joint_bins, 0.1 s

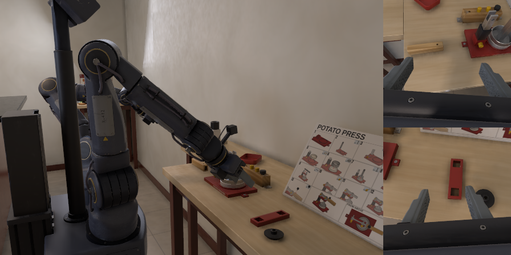R joints 81 -15 61 132 64 18 88, 431 -265 147, 70 12 -70, 22 -97 6, 55. L joints -48 -34 -36 131 127 -37 20, 385 267 219, 75 -16 -65, -21 -98 0, 101. Torso joints 521. Base. Camera -74 -1075 500, 38 90 -20, 92 -39 -2

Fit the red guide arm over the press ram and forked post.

134 141 140 127 127 114 127 148 128 128 128 128 128 128 128 235 128 128 128 128
